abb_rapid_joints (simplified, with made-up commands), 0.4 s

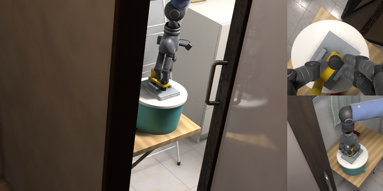R joints 112 42 -111 103 -80 13 107, 775 -270 230, 1 0 -100, 75 67 0, 28, tips 0 -26 176, 15 24 178, -15 24 178. Torso joints 637. Base. Camera 1647 1128 1083, -42 -75 -50, -89 44 10
MoveAbsJ [111.6,42.0,-111.4,102.7,-80.0,13.1,107.2], v10, fine, tool0;
g_MoveTo 27.9;
Set_thumb [0.0,-26.3,176.3];
Set_index [15.2,23.9,177.5];
Set_middle [-15.2,24.4,177.6];
Set_torso [637.2];
Set_base [0.0,0.0,0.0];

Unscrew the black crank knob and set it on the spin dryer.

MoveAbsJ [111.6,42.0,-112.4,102.9,-78.9,13.0,148.4], v20, fine, tool0;
g_MoveTo 27.7;
Set_thumb [0.0,-26.4,176.3];
Set_index [15.2,24.0,177.5];
Set_middle [-15.2,24.5,177.5];
Set_torso [636.4];
